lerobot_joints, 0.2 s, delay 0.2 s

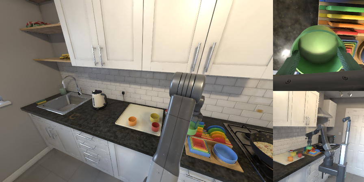R joints 18 36 76 0 67 -23, 544 -224 165, 1 0 -100, 8 -100 0, 79. Torso joints 524. Base. Camera -79 24 691, 88 25 -40, 27 -96 0
{"j1.pos": 17.9, "j2.pos": 35.9, "j3.pos": 76.2, "j4.pos": 0.4, "j5.pos": 67.4, "j6.pos": -22.9, "grip.pos": 72, "t1.pos": 524.0, "forward.pos": 0.0, "left.pos": 0.0, "turn_left.pos": 0.0}

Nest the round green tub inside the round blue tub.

{"j1.pos": 31.1, "j2.pos": 40.2, "j3.pos": 70.1, "j4.pos": 0.2, "j5.pos": 69.4, "j6.pos": -31.4, "grip.pos": 74, "t1.pos": 524.0, "forward.pos": 0.0, "left.pos": 0.0, "turn_left.pos": 0.0}
